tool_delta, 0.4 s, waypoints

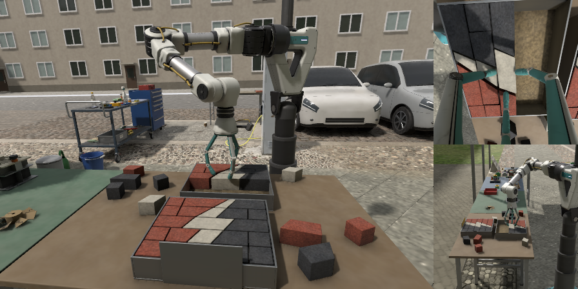R 26 336 780, 0 100 0, -64 0 -77, 59, tips 0 -31 198, 27 16 199, -38 23 199. Base. Camera 404, -1 28 96, 100 2 0

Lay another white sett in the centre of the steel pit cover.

R481509485500500500532t500483501i515509500m489506500 B500500500
